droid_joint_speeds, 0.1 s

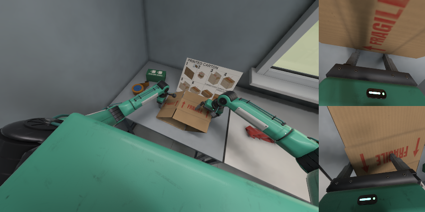R joints 56 38 -76 94 70 -70 -121, 583 -135 914, 4 27 -96, 11 96 27, 110. L joints 33 19 -41 74 35 -90 -66, 621 190 812, 0 0 -100, -99 11 0, 70. Torso joints 788. Base. Camera 121 26 1567, 52 20 -83, 36 -93 0

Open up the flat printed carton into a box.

[0.13, -0.10, 0.11, 0.15, 0.07, -0.10, 0.15, 0.00, -0.10, 0.07, 0.28, -0.02, 0.45, 0.18, -0.29, 0.36, 0.000, 0.000, 0.000, 0.00]
